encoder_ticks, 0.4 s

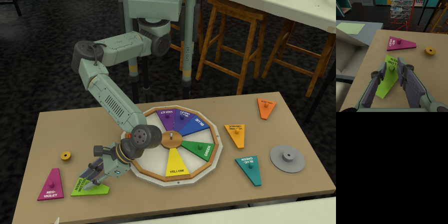R joints 35 108 -102 88 -116 103 116, 854 -98 44, 28 -71 -64, -93 -37 0, 28. Torso joints 588. Base. Camera 1287 205 830, -69 -9 -72, -14 99 0
2449,3272,889,3051,729,3225,3373,28,588,0,0,2048

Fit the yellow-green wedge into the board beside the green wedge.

2450,3269,886,3055,724,3221,3381,7,588,0,0,2048
